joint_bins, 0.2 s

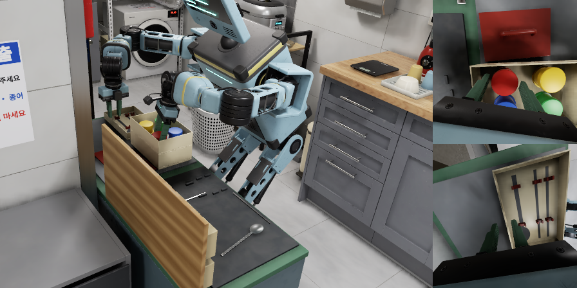R joints 126 52 -95 107 91 -86 -34, 505 -257 83, 0 0 -100, -100 0 0, 28. L joints 132 25 -95 115 84 -82 76, 465 45 123, 22 -6 -97, -25 -97 0, 63. Torso joints 327. Base. Camera 1186 1276 903, -54 -68 -49, -80 59 8

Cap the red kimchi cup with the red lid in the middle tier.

128 128 128 128 128 128 128 65 128 128 128 128 128 128 128 152 128 128 128 128
